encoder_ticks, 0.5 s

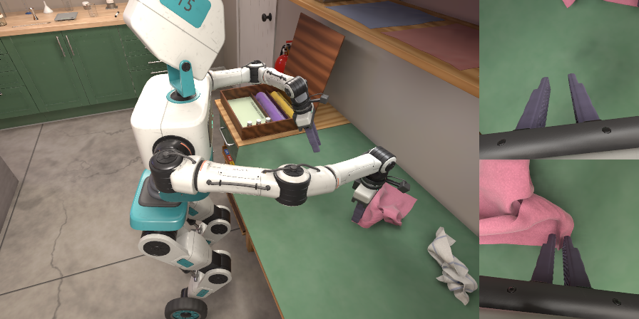R joints 90 15 -99 42 -83 84 -110, 631 -192 14, 0 0 -100, -69 -72 0, 13. L joints 84 31 -75 103 68 -87 51, 540 80 111, 40 -14 -91, -32 -95 0, 31. Torso joints 278. Base. Camera 215 -790 812, 2 75 -66, 100 -4 -1
3075,2223,916,2523,1105,3004,794,13,3003,2404,1197,3224,2824,1056,2626,31,278,0,0,2048

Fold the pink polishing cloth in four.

3069,2214,916,2511,1103,2997,788,6,3003,2403,1197,3221,2824,1057,2624,31,278,0,0,2048
